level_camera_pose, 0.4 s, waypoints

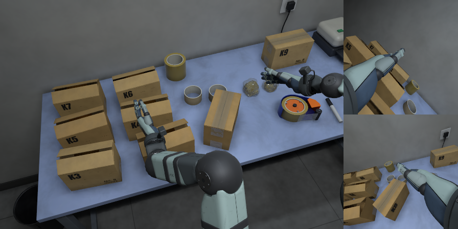R 261 673 645, -88 48 -2, 9 21 97, 25, tips 58 74 73, 27 107 94, 5 115 99, -18 111 92. L -103 694 602, 42 -1 91, 91 -4 -42, 27, tips 57 -74 73, 27 -111 91, 5 -117 97, -17 -108 94. Camera 970, -6 77 63, 100 7 0
R565668411412548498509521597025t500500500i500500500m500500500r500500500 L474674400542499591591496458027t500500500i500500500m500500500r500500500

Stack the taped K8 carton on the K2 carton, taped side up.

R558679424409534475483523596026i500503497m500503497 L506675412530490595588464468027t501500501i501499498m500499498r500497497
